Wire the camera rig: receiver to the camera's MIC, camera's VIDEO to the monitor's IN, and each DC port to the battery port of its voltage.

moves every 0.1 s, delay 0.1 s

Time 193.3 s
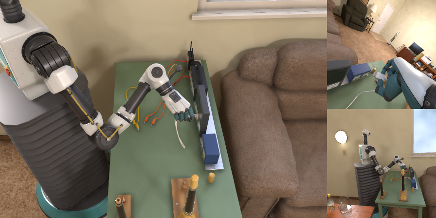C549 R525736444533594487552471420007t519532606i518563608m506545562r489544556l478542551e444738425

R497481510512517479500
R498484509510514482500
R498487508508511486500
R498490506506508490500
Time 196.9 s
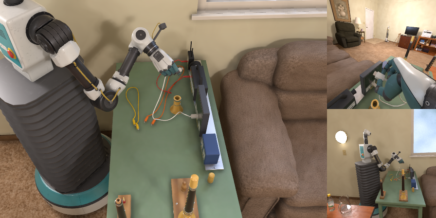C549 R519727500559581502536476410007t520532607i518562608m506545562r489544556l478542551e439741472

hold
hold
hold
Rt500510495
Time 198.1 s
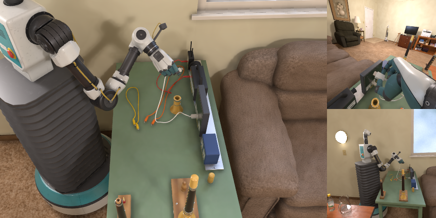C549 R519732503556583501533479408007t520532607i518562608m506545562r489544556l478542551e438741476

R501532526503507508500
R501536529504508509500
R501537529504508510500
R501537528504508510500
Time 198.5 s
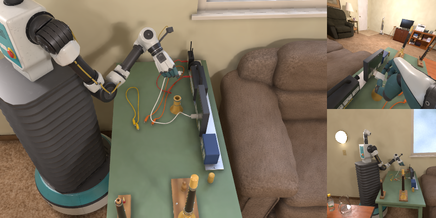C549 R520745513546589500526486404007t520532607i518562608m506545562r489544556l478542551e436741490

R502538526504508509500
R504540522503508508500
R505542518503507507500
R507541510502505505500
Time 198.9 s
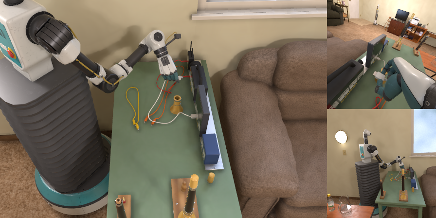C549 R521763522535594499517493402007t520532607i518562608m506545562r489544556l478542551e438738500

R509539503502503503500
R511533497501502501500
R513527495
R514520494500501500500
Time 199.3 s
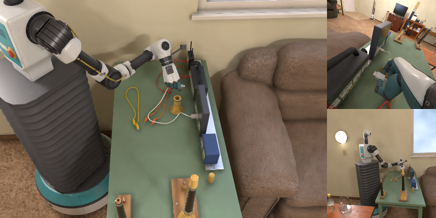C549 R526778522532595499513495401007t520532607i518562608m506545562r489544556l478542551e441736502

R514513494500501499500
R511507494
R508504496
hold
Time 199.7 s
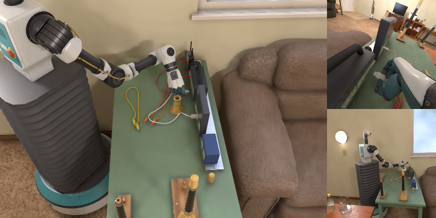C549 R531782520533594499512495401007t520532607i518562608m506545562r489544556l478542551e445733502

R500499499
hold
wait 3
R501498499
R504498498
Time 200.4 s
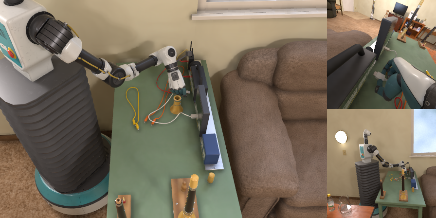C549 R532783519533594499512494401007t520532607i518562608m506545562r489544556l478542551e445733502

R505498498
R505498499
R503498500
R503498500
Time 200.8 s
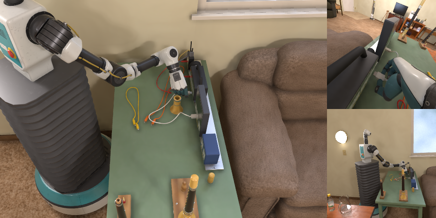C549 R534783519533594499512494401007t520532607i518562608m506545562r489544556l478542551e447732503

R502498500500499500500
R502498500
R501498500t499510494
R501498500
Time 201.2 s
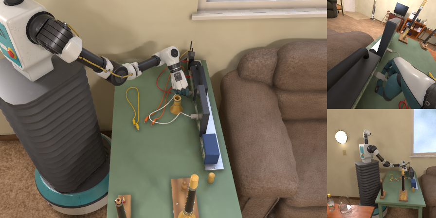C549 R535783519533594499513494401007t520532607i518563608m506545562r489544556l478542551e448731503

R502497500
R502497500
hold
hold
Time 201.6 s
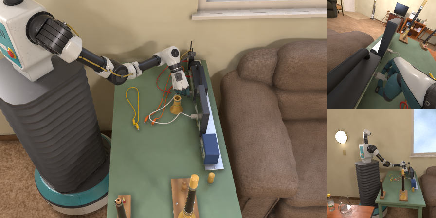C549 R536783519533594499513494401007t518532606i518563608m506545562r489544556l478542551e448731503

hold
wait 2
R500498500500501500500
R500498501500503500500
R500498501500503500500
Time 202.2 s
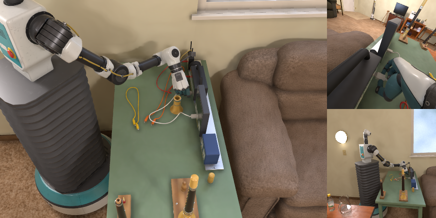C549 R536783519533594498510494401007t518532606i518563608m506545562r489544556l478542551e449730504

R500498501500503499500
R500498500
R500497500500502500500
hold
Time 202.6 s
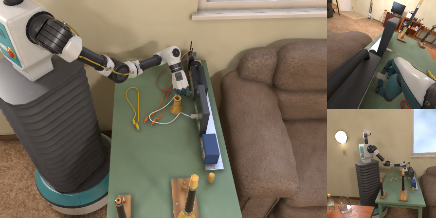C549 R536783519533594497508494400007t518532606i518563608m506545562r489544556l478542551e450729505

hold
R500498500
Rt503510496
hold
hold
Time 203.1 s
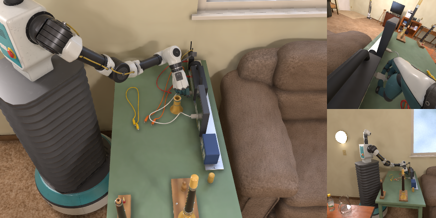C549 R536783519533594497507494400007t519532606i518562608m506545562r489544556l478542551e450729505

Rt502518491i503484491m500500502r500499501
R501498500t504527483i506476483l500499501
R501498500501501500500t504530479i507473479m500500501
R502498500i507472479
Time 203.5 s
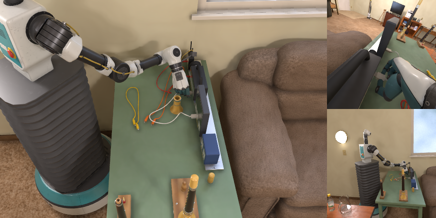C549 R536783519533594497507495400007t519532606i518563608m506545564r490543557l478541552e450729505

R503497500500502499500m500500499r500500499l500501499
hold
R504497500500502500500t504530478
R504497499500502500500
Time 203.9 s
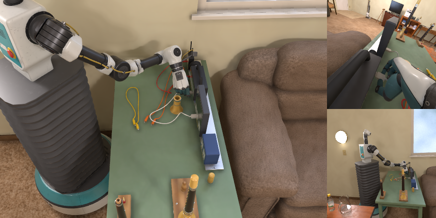C549 R537783520533594497504495400006t519533607i518563608m506545563r490543556l477542551e451727507

R505497499500502499500
hold
hold
R502497499500501500500
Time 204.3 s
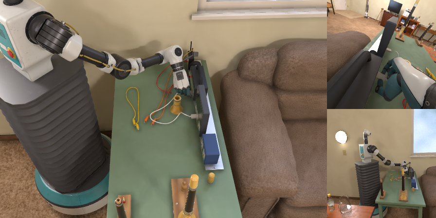C549 R538783520533594496503495400006t519533607i518563608m506545563r490543556l477542551e452726507

hold
hold
hold
R499497499
R498497498t503524484i505477485
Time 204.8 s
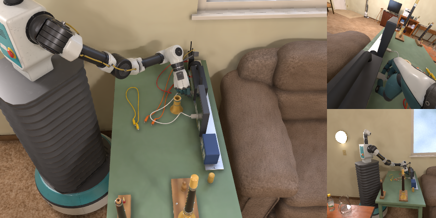C549 R538783520533594496503495400006t519533607i518563609m506545563r490543556l477542551e452726508

Rt501509496i502491496
R498498499t500499500i500501500
R498498499t500497500i499503500
Rt500494501i499506500
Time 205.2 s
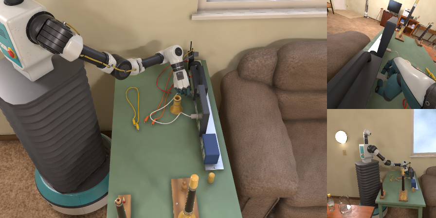C549 R537783519533594496503495400009t519531607i518564609m506545563r490543556l477542551e452727507

Rt499490500i499509499m500499505r500500503l501498503
Rt498492499i499506499m500500506r500499504l501497505
Rt498496499m500500506r500498507l501498506
Rm500500506r500499504
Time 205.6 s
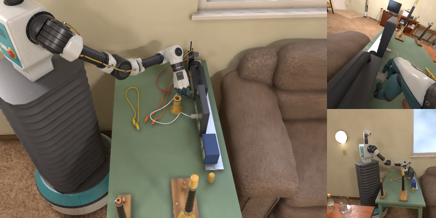C549 R537783519533594496502495400021t517522606i517572608m506545569r490541560l478539555e452727507

Ri500499500m500499505r500501503l501500504
Rr500500503l501500502
Rr500500503l500500502
Rm500500501r500499503l500500501
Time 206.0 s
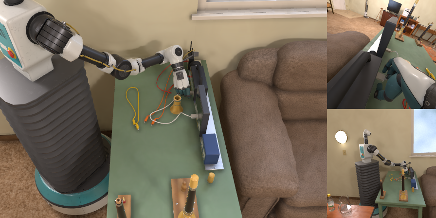C549 R537783519533594496502495400020t517522607i517571608m506544574r490541566l478539559e452727507

Rr500499503
Rr500499503
hold
hold
hold
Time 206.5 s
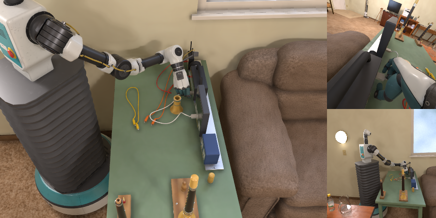C549 R537783519533594496502495400020t517522607i517571608m506544574r490540568l478539559e452727507

R499496499
R499490500r501500500e501492500
R499482500e501482500
R499474500r500500499e501475500
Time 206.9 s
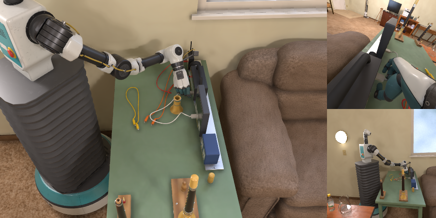C549 R538778520533594496502495400020t517522607i517571608m506544574r491540568l479539559e452724507

R498472499r499500498e500474499
R498474499e501475500
R498477500e501475501
R499480500e501475501
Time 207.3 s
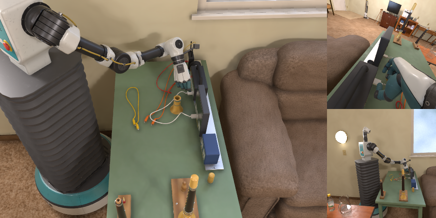C549 R537769519533594496502495400020t517522607i517571608m506544574r490540566l478539559e452714507

R498484500e501476502
R499490500e501482502
R498496500
hold
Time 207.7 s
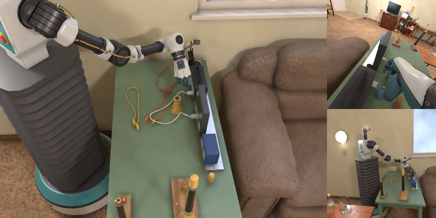C549 R537765519533594496502495400020t517522607i517571608m506544574r490540566l478539559e452707508

hold
hold
hold
R494494498500496504500t500505500i500495500
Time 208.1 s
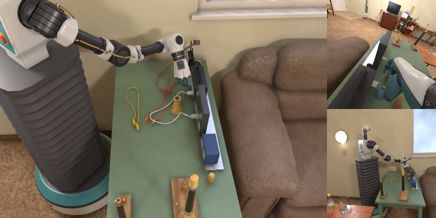C549 R537765519533594496503495400020t517522607i517571608m506544574r490540566l478539559e452708508

R489491495500491510500
R482487492500486516500i500495500
R478484491500483521500t500502500i500498500
R475483491501481524500
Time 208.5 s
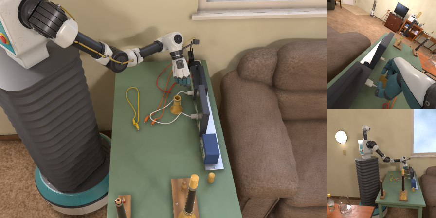C549 R531762517514599500521497402012t517527607i517566608m506544574r490540566l478539559e449713500

R475484491501480524500t500499499i500497499
R476485491501477522500t501506497i502491496m500500498r500501498l501500498
R477487491501474519500t500502499i500497499m499500500r500501500l501500500
R478489491502472514500t500500501i499503501m500500501r500500501l500500501
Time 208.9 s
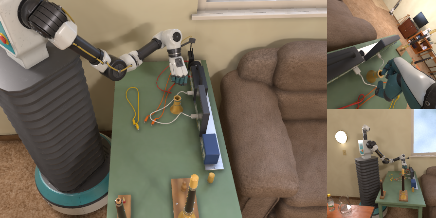C549 R519756513481598500553511416006t517531605i518560606m506544573r490541565l479539559e448716491

R479491492504470512500t500498502i499505502m500500501r500500501
R482493492506471511500
R484495492509472513500
R486497491511474516500
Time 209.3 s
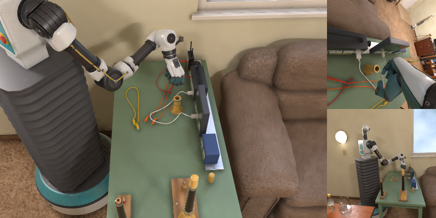C549 R511754510465594499579529446010t517529607i518564607m506544574r490540566l478539560e445719478

R488499492511476519500
R489500492509476520500
R488500493508475519500
R487500494507474517500
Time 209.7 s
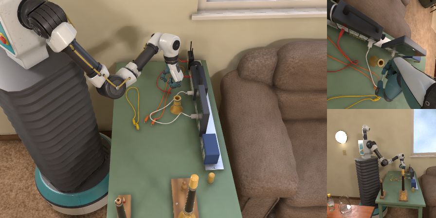C549 R507754506444583495581553475010t517529607i518565607m506544574r490540566l478539560e451715465

R487500495506473516500
R487501494506472514500
R488501494507472513500
R488502494507471512500
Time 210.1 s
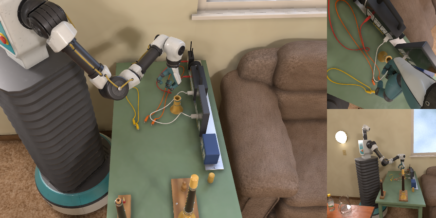C549 R501755503433570475569571515010t517529607i518565607m506544574r490540566l478539560e453713461

R489503494507471511500
R489503495508470510500
R489503495509470509500
R490503495510470509500
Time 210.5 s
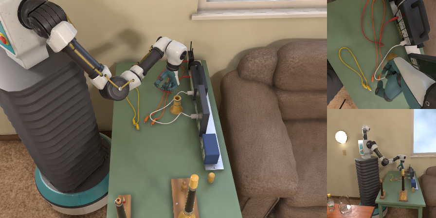C549 R497756500439565455545575548010t517529607i518565607m506544574r490540566l478539560e454712460

R490504494510471509500
R490504494511471509500
R490504494512471509500
R491504494513471509500
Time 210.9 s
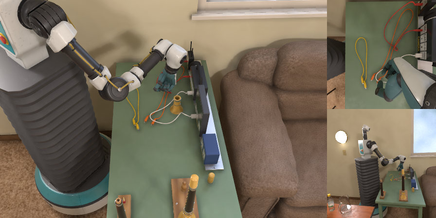C549 R494758497450566444514570570010t517529607i518565607m506544574r490540566l478539560e453712459

R491504493513472508500
R492505493514473508500
R494506493514473508500
R496508493515473507500
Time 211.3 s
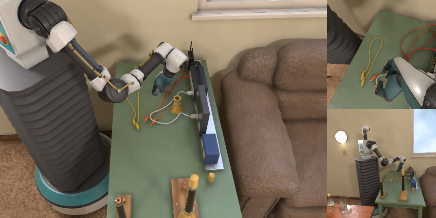C549 R492762494467573440472553580010t517529607i518565607m506544574r490540566l478539560e453711456

R497510493517473506500
R499512492518474505500
R501513492519474505500
R503514492520474505500
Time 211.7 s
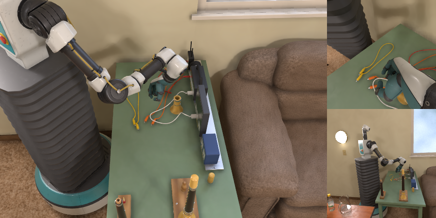C549 R492768491482586452440529574010t517529607i518565607m506544574r490540566l478539560e453711454

R504515492521475504500
R505515492520477503500
R504514492518479503500
R504512495515482502500
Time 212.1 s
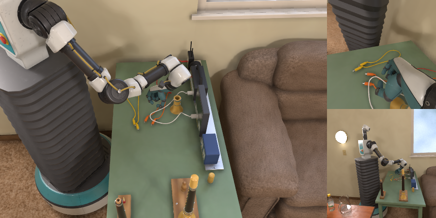C549 R495774489489595469420510559010t517529607i518565607m506544574r490540566l478539560e455710454

R503509496512486502500
R501506497509489501500
R501504498506492501500
hold
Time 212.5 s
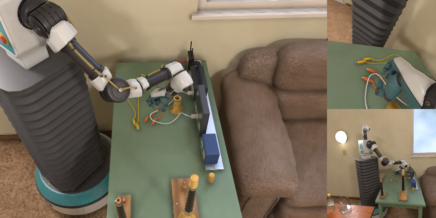C549 R496778488491598482411500545010t517529607i518565607m506544574r490540566l478539560e455710456

R499499500501499500500
hold
hold
R499498500500500500500
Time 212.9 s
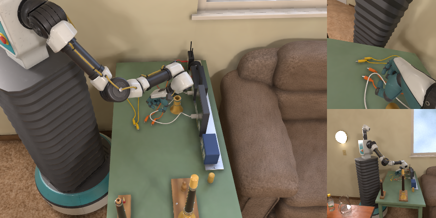C549 R496778487491598482411500545010t517529607i518565607m506544574r490540566l478539560e455710456

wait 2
R498502497499500500500
R496506492498499501500
R493510488497499502500
R492512485496499502500
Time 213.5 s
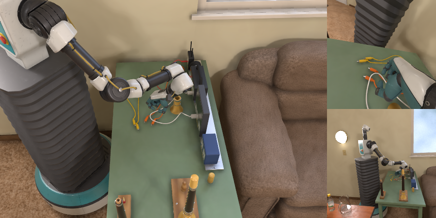C549 R495781485490597480410500544010t517529607i518565607m506544574r490540566l478539560e455710456

R491514483496499502500
R491514484496498501500
R493516487496499501500
R495518492
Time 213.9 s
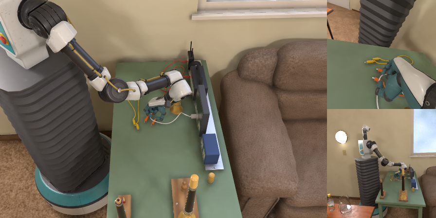C549 R492787478488596474410500543010t517529607i518565607m506544574r490540566l478539560e453712458

R498516499
R501512504
R503506508500499500500
R503501510
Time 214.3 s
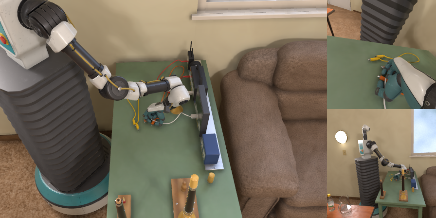C549 R492793478487596474409500542010t517529607i518564607m506544574r490540566l478539560e454713465

R502498509
R501498507
hold
R500498501
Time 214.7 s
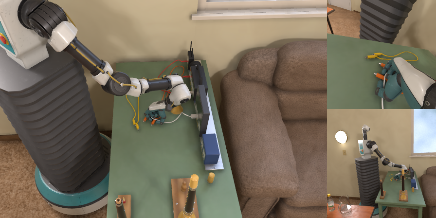C549 R493793481487596474409500542010t517529607i518564607m506544574r490540566l478539560e455713469

hold
hold
hold
hold
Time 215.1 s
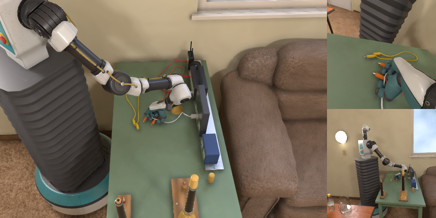C549 R493793481487596474409500542010t517529607i518564607m506544574r490540566l478539560e455713469

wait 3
Rt500505500i500495501
hold
Ri501495500
Rt500502500i501494500
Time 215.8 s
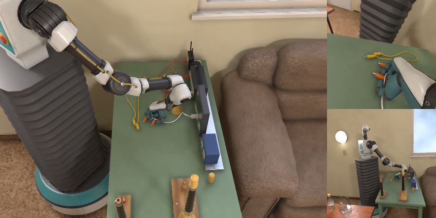C549 R493793481487596474409500542003t517533607i518560609m506544574r490540566l478539560e455713469

Ri501494500
Rt500498499i500499499
Rt500502498i500496497r500500499l501500499
Rt501505497i501494496m500500497r500500497l501500497
